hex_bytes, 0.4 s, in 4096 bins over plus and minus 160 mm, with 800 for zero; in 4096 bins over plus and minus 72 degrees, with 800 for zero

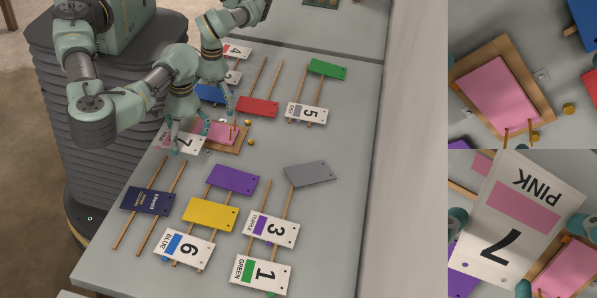R -89 878 973, 1 100 0, 29 0 96, 95, tips 0 -62 146, 45 27 147, -45 27 147. L -17 878 1131, 0 100 -1, 29 1 96, 136, tips 0 77 146, 66 -38 147, -66 -38 147. Base. Camera 968, 1 69 72, 100 -2 0

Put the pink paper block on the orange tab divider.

7E6C7B7C47F28078025A980080080080080080080080080097BBA094C7F87FE80F09B800800800800800800800800800800800800
